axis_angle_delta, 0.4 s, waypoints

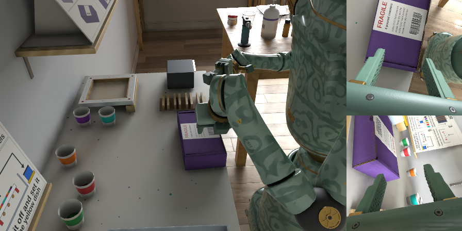R 398 -114 903, 56 82 -9, 14 0 99, 60. L 423 145 940, 7 -51 -86, -100 -9 -3, 60. Base. Camera 509 770 1456, 3 -80 -60, -100 0 -4

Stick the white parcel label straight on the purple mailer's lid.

right position: 0.0 0.0 0.0; rotation: 0.31 0.23 -0.92 0.1
left position: 0.0 0.8 0.4; rotation: -0.97 -0.24 0.00 1.4
base: 0.0 0.0 0.0
